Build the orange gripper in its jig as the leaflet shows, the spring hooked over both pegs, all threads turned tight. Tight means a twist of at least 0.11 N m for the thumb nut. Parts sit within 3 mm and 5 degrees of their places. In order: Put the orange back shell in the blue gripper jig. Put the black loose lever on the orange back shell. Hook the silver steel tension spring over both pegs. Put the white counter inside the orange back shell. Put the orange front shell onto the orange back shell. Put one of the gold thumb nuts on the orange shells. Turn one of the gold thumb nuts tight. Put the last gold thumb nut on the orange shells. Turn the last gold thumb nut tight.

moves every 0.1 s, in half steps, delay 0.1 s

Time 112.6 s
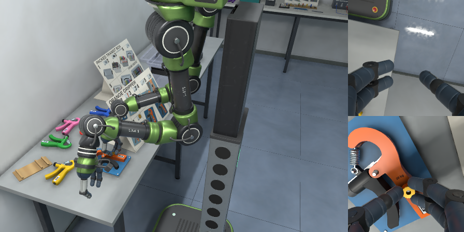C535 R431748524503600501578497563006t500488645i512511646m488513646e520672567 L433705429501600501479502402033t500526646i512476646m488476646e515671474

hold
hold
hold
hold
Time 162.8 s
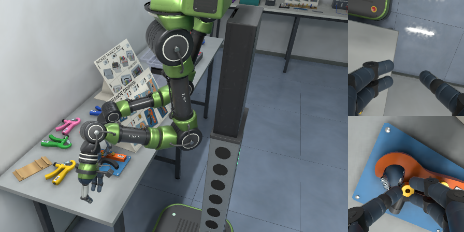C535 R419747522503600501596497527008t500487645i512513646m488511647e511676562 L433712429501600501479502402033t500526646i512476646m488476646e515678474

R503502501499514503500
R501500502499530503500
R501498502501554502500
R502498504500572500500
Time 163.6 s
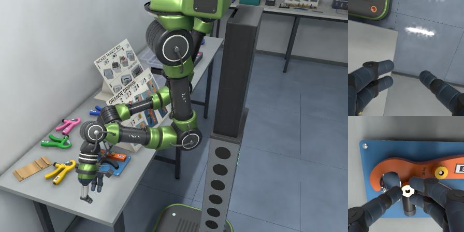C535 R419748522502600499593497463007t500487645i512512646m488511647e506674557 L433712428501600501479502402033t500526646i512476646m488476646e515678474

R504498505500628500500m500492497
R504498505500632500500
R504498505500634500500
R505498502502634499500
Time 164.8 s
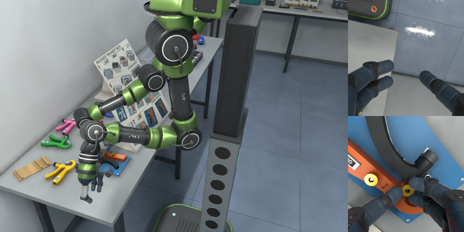C535 R420748522497600500407498464007t500487645i512512646m488510646e478658549 L433712429501600501479502402033t500526646i512476646m488476646e515678474

R504498498497632499500
R503498497497632499500
R504498498498634501500
R501498497498634501500
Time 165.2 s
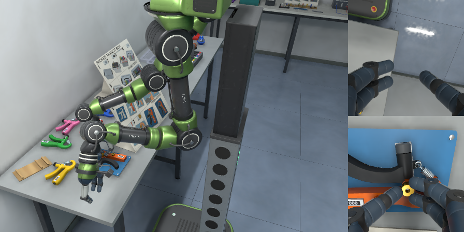C535 R420748522498600502409498541007t500487645i512512646m488510646e483664556 L433712429501600501479502402033t500526646i512476646m488476646e515678474

R501498497498634501500
R499498498498634501500
R499498498499634503500
R498498501499632503500
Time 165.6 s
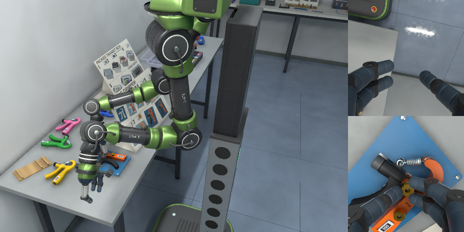C535 R420748521500600503468498595007t500487645i512512646m488510646e496671561 L433712429501600501479502402033t500526646i512476646m488476646e515678474

R498498501500626504500
R498498501500618504500
R498500501502608504500
R498500501501600502500
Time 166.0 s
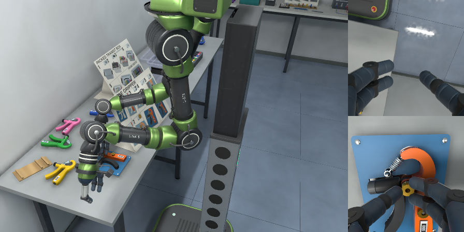C535 R419748521502600502542497591007t500487645i512512646m488510646e507675563 L433712429501600501479502402033t500526646i512476646m488476646e515678474

R499498503501588502500
R499500503501576502500
R501498502501550502500
R501500502501526502500
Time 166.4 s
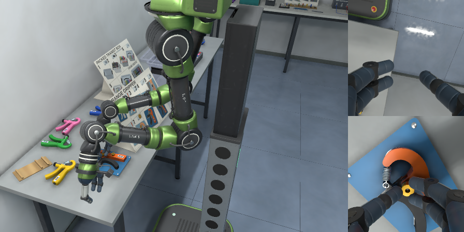C535 R419748521503600501581497558007t500487645i512512646m488510646e510676563 L433712429501600501479502402033t500526646i512476646m488476646e515678474

hold
hold
hold
R503498501500494500500t500506498i500495498m500495498
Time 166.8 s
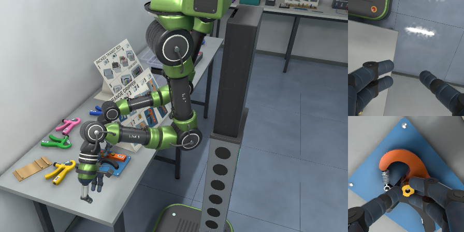C535 R419748521502600501585497552007t500487645i512512646m488510646e511676563 L433712429501600501479502402033t500526646i512476646m488476646e515678474

R503496501500484500500t500502499i500498499m500498499
R503496501500458500500t500499500i500501500m500501500
R503496501499432503500t500498500i500502500m500502500
R502496499498412501500t500497500i500503500m500503500
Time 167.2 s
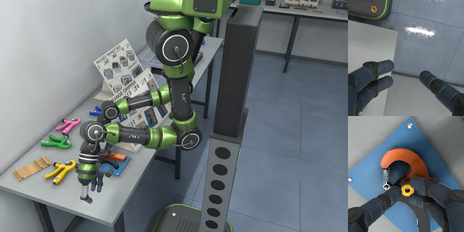C535 R419748521502600502572497569010t500485645i512514647m488511647e510676563 L433712429501600501479502402033t500526646i512476646m488476646e515678474

R502496499498400501500i500503500m500503500
R504496498498390501500t500498500
R504498500498382501500t500499500i500501500
R504498500498374501500m500503500
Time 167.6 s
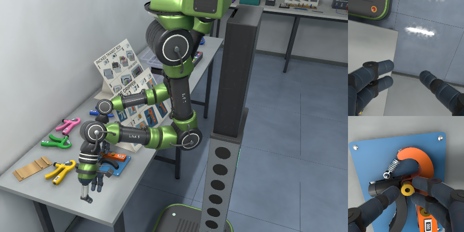C535 R419748521500600503516497599015t500483645i512517647m488514647e503674563 L433712429501600501479502402033t500526646i512476646m488476646e515678474

R504498500499368498500
R505498502499364498500
R505498502501362497500
R506498504501362497500m500501500
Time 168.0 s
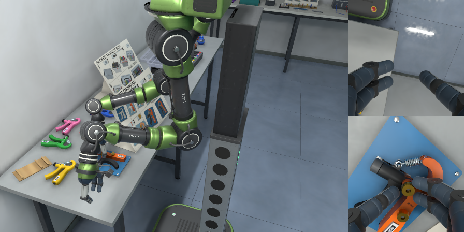C535 R420748521498600502439498580017t500483645i512517647m488516647e490668559 L433712429501600501479502402033t500526646i512476646m488476646e515678474

R505496502502364499500
R504496505502364499500
R504498505502366499500t500499500
R502498506502366499500
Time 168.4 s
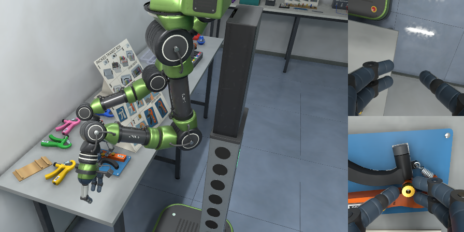C535 R420748522497600499400497509017t500483645i512517647m488517647e480660552 L433712429501600501479502402033t500526646i512476646m488476646e515678474

R502498506502366499500
R502498506502366499500
R502498504503366501500
R500498504503366501500
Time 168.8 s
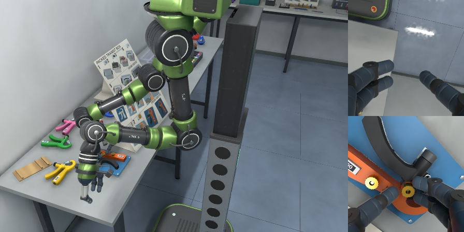C535 R420748522499600497425497434018t500482645i512517647m488517647e480659547 L433712429501600501479502402033t500526646i512476646m488476646e515678474

R500498504503366501500
R500498504503364501500
R499498503502362504500
R499498503502362504500
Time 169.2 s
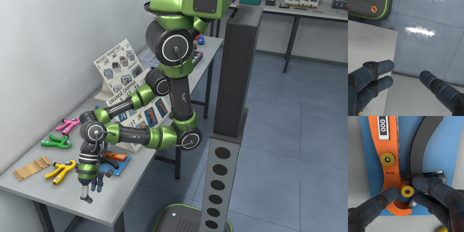C535 R419748523501600497497497400018t500482645i512517647m488517647e490665548 L433712429501600501479502402033t500526646i512476646m488476646e515678474

R498498501502362504500
R498498501501364502500
R497500499499366503500
R497500499499372503500
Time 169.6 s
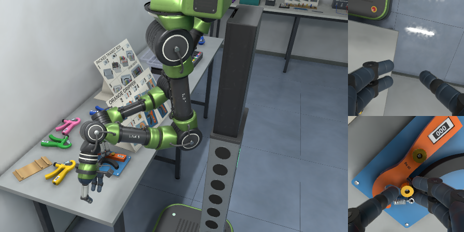C535 R419748522504600499571497430018t500482645i512517647m488517647e502672554 L433712429501600501479502402033t500526646i512476646m488476646e515678474

R499498498497378503500
R499498498497388503500
R501498497497398503500
R502500499497412503500
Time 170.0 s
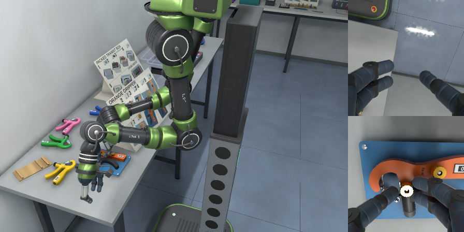C535 R419748522504600501600496493018t500482645i512517647m488517647e509676560 L433712429501600501479502402033t500526646i512476646m488476646e515678474

R502500499498426501500
R500498500498452501500
hold
R503500501
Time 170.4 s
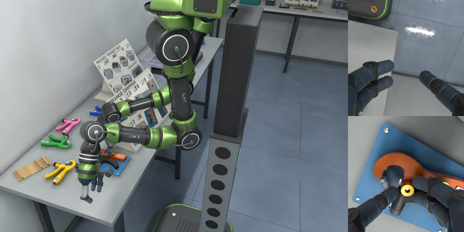C535 R418748522503600501596497527018t500482645i512517647m488517647e511676562 L433712429501600501479502402033t500526646i512476646m488476646e515678474

hold
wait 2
Rt500504500i500496500m500496500
Rt500505500i500495500m500495500
Ri500495500m500495500
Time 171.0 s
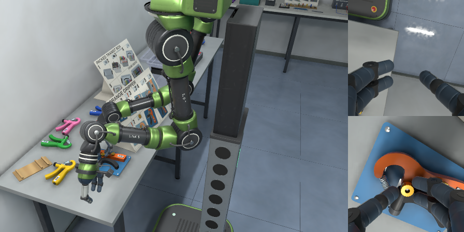C535 R419748522503600501596497527013t500484645i512514647m488514647e511676562 L433712429501600501479502402033t500526646i512476646m488476646e515678474

Rt500505500i500495500m500495500
R503498501t500499500i500499500m500495500
Rt500502499i500498499m500499499
Rt500506497i500495498m500496498
Rt500512495i500491496m500494496
R503498501500502500500t500510496i500492497m500494497
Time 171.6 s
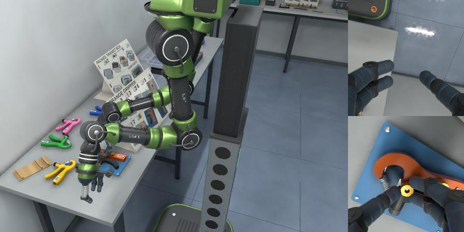C535 R419748522503600501596497527009t500486645i512512647m488511646e511676562 L433712429501600501479502402033t500526646i512476646m488476646e515678474

R501498502500516500500
R501498502501532502500m500494498
R501498502501556502500
R501498502501574502500
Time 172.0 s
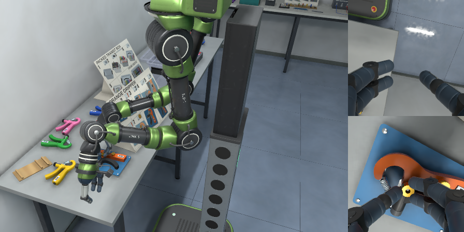C535 R418748522503600501599497515007t500487645i512512646m488511646e511676561 L433712429501600501479502402033t500526646i512476646m488476646e515678474

R502498504501590502500
R502498504501600502500
R503498503501612502500
R503498503500622500500t500509496i500492497m500492497
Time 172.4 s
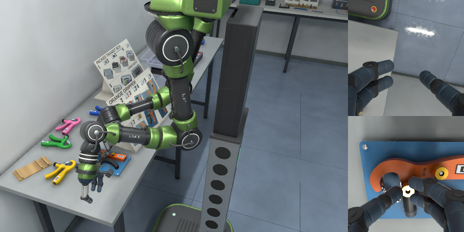C535 R419748522502600499592497462007t500487645i512511646m488512646e506674557 L433712429501600501479502402033t500526646i512476646m488476646e515678474

R503498503500628500500t500510496m500491497
R503496503500632500500t500511495i500491496m500490496
R505496502502632499500
R505498502502634499500
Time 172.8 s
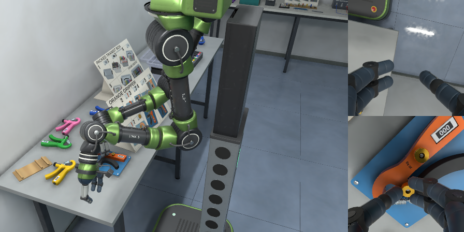C535 R419748523501600497539497408007t500487644i512511646m488511646e496669550 L433712429501600501479502402033t500526646i512476646m488476646e515678474

R504498500502634499500t500511496
R504498500500634500500
R506498499499632498500
R506498499497632499500
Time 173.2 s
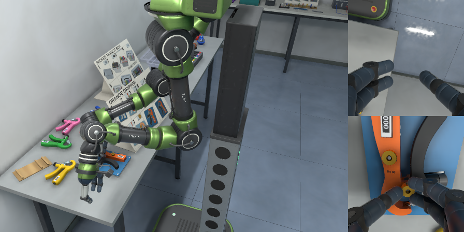C535 R419748523498600498460498408006t500488645i512511646m488511646e483661546 L433712428501600501479502402033t500526646i512476646m488476646e515678474

R506498498497632499500
R504498498497632499500
R504498498497632499500
R503498497497632499500
